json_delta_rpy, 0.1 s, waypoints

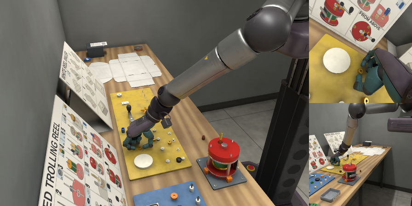R 603 107 6, 0 0 -100, 100 -1 0, 13, tips 17 27 107, 17 67 108, 6 43 74, -10 40 66, -21 39 60. Base. Camera 629 773 614, -11 -84 -53, -99 15 -3

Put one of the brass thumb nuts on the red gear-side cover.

{"arm": {"position": {"x": -0.3, "y": 0.5, "z": 0.7}, "rotation": {"roll": -0.3, "pitch": 0.0, "yaw": 0.0}, "thumb": {"thumb_x": 0.0, "thumb_y": -0.2, "thumb_z": 0.1}, "index": {"index_x": -0.6, "index_y": -0.2, "index_z": 0.2}, "middle": {"middle_x": 0.0, "middle_y": 0.0, "middle_z": 0.1}, "ring": {"ring_x": 0.2, "ring_y": 0.0, "ring_z": -0.6}, "little": {"little_x": 0.3, "little_y": 0.0, "little_z": 0.1}}, "base": {"forward": 0.0, "left": 0.5, "turn_left": 0.0}}
